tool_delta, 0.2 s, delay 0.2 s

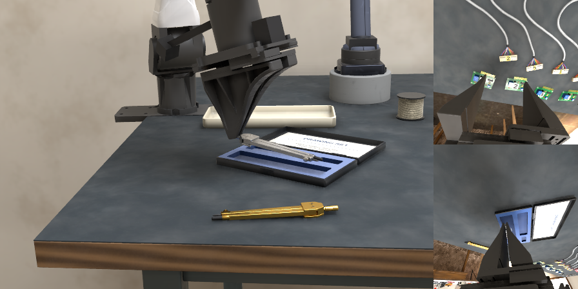R 11 195 695, 21 96 -17, 62 0 79, 3. L 499 124 585, 4 100 5, 100 -4 -5, 75. Camera 237, -1 29 96, 100 4 0

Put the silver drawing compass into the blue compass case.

R503503509500501500497
